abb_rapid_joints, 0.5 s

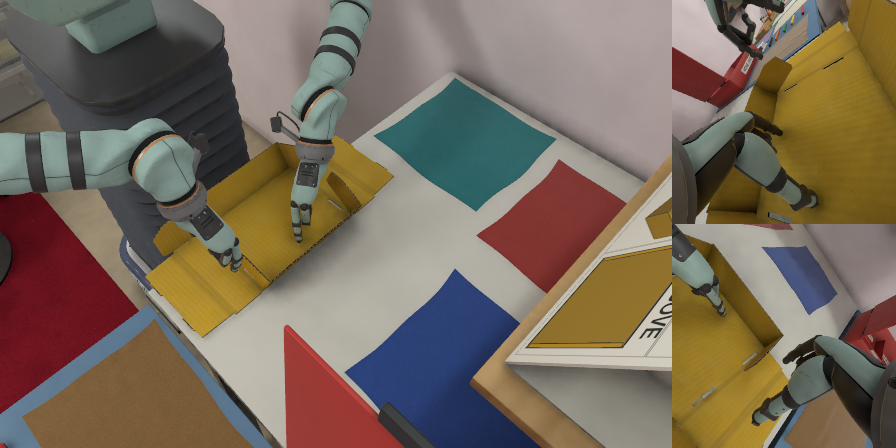R joints 67 52 -79 101 81 -77 84, 470 -157 98, -31 -4 -95, 94 12 -32, 49, tips 13 -5 105, 13 78 106, 5 37 62. L joints 51 32 -70 85 63 -46 22, 470 23 11, 0 -1 -100, -57 82 -1, 59, tips 13 10 102, 13 -86 104, 5 -37 63. Torso joints 313. Base. Camera 915 -333 780, -42 41 -81, 71 71 -1
T_ROB_R: MoveAbsJ [67.3,52.0,-78.7,100.8,80.5,-76.5,84.2], vmax, fine, tool0;
T_ROB_R: g_MoveTo 49.1;
T_ROB_R: Set_thumb [12.8,-4.5,105.0];
T_ROB_R: Set_index [13.0,77.7,106.0];
T_ROB_R: Set_middle [5.1,36.7,61.9];
T_ROB_L: MoveAbsJ [51.0,32.4,-69.7,85.0,62.9,-46.0,22.4], vmax, fine, tool0;
T_ROB_L: g_MoveTo 58.7;
T_ROB_L: Set_thumb [13.1,9.9,102.0];
T_ROB_L: Set_index [13.0,-86.1,104.5];
T_ROB_L: Set_middle [5.2,-36.6,62.8];
Set_torso [313.3];
Set_base [0.0,0.0,0.0];

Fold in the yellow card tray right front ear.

T_ROB_R: MoveAbsJ [57.5,60.3,-77.4,119.1,55.4,-70.9,92.4], vmax, fine, tool0;
T_ROB_R: g_MoveTo 34.2;
T_ROB_R: Set_thumb [12.9,9.8,102.6];
T_ROB_R: Set_index [13.1,69.0,101.4];
T_ROB_R: Set_middle [5.0,36.6,61.8];
T_ROB_L: MoveAbsJ [50.7,32.0,-70.2,84.0,62.9,-45.7,21.7], vmax, fine, tool0;
T_ROB_L: g_MoveTo 43.6;
T_ROB_L: Set_thumb [13.1,6.0,102.6];
T_ROB_L: Set_index [14.1,-73.6,107.5];
T_ROB_L: Set_middle [5.0,-36.6,63.2];
